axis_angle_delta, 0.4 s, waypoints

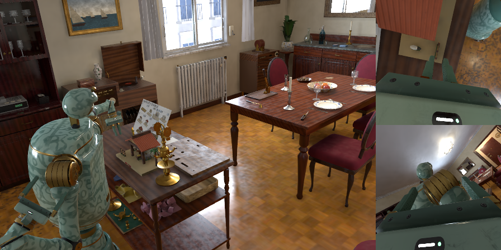R 47 -317 1196, 47 72 51, 84 -19 -51, 110. L 87 747 937, 23 -33 -92, -82 -58 1, 21. Base. Camera 550 -1324 1814, 1 92 -38, 100 -4 -7

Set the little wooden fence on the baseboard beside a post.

done
